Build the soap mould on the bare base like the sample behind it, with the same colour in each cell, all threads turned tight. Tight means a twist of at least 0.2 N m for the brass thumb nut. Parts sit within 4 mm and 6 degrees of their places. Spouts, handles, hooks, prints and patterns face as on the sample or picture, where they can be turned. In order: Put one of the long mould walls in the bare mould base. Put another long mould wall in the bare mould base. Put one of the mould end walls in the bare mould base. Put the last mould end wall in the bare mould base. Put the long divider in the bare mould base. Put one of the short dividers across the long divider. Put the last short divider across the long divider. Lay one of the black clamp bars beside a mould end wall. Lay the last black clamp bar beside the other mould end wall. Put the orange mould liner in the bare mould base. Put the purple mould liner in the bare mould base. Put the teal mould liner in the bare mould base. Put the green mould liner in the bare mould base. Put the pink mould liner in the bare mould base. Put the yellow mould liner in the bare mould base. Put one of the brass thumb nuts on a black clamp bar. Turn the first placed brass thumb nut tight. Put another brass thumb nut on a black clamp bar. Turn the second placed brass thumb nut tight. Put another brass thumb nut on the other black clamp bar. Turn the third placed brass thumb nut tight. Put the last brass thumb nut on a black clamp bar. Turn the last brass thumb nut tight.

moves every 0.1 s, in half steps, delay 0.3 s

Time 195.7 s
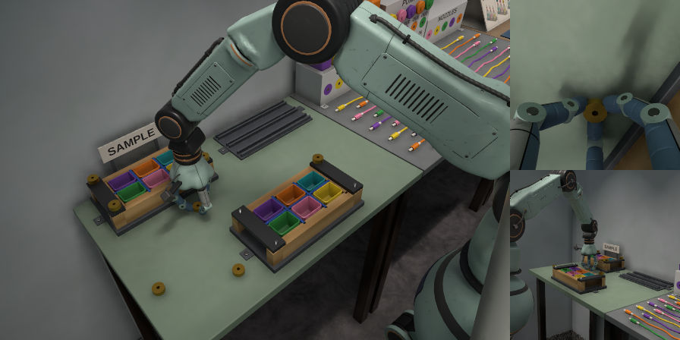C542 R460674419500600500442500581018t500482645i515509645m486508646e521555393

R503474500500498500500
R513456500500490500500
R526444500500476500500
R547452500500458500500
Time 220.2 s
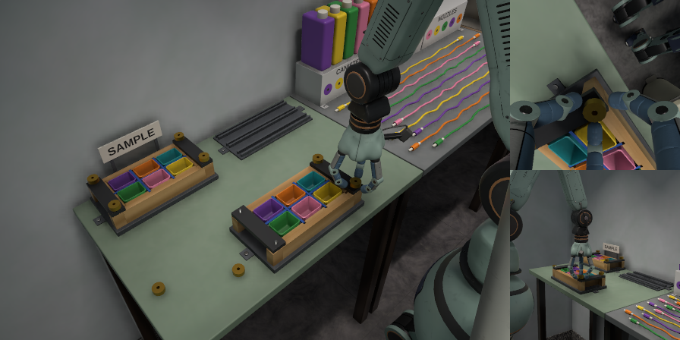C542 R549657419500600500470500404033t500476646i522512646m478512647e568516388

R500500500500468500500t500499500i496498500m504498500
R500500500500496500500t500499500i496498500m504497500
R500500500500512500500t500506497i495496497m506497497
R500500500500526500500t500519491i480488487m520488487
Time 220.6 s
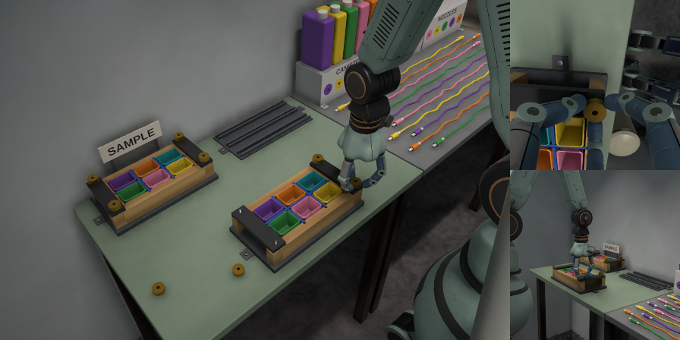C542 R549657419500600500528500404023t500481647i517510647m483510647e568516388

R500500500500546500500t500528484i468482475m532482475
R500498500500566500500t500531481i465481470m535480470
R500498500500588500500i465481471
R500498500500602500500t500529482
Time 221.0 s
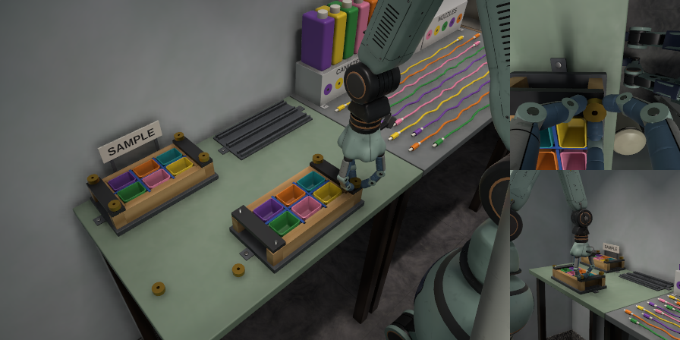C542 R549658419500600500515500401019t500482646i516508646m485509646e568516388

R501498498500608500500m533479471
R501498498500608500500
R500498500500606500500
R500498500500608500500
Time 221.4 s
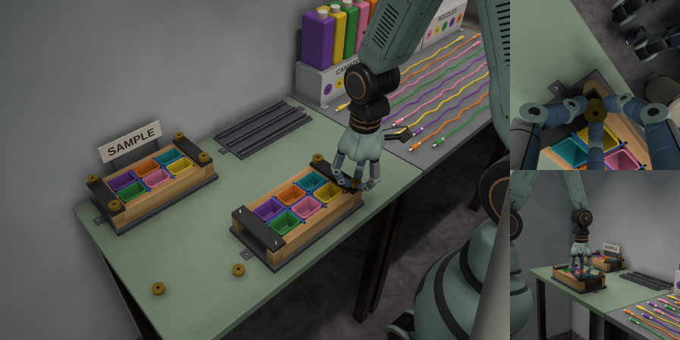C542 R549658419500600500448500414018t500483646i515509645m486509646e568516388

R500498500500610500500
R500498500500610500500
R500498500500608500500
R500498500500608500500
